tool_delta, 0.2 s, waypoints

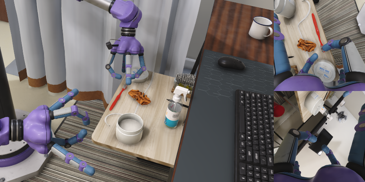R -79 680 609, 94 16 29, 18 -98 -3, 30, tips 0 -25 163, 146 0 158, 0 25 163, -146 0 157. L 33 802 1001, 3 88 -47, -100 0 -6, 27, tips 0 27 162, 145 0 158, 0 -20 161, -144 0 159. Camera 849, 6 65 76, 100 -10 0

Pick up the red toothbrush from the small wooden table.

R500500500500500500501t500500500i501500500m500501500r500500501 L498500507500501499501t500497501i501500500m500496502r498500498
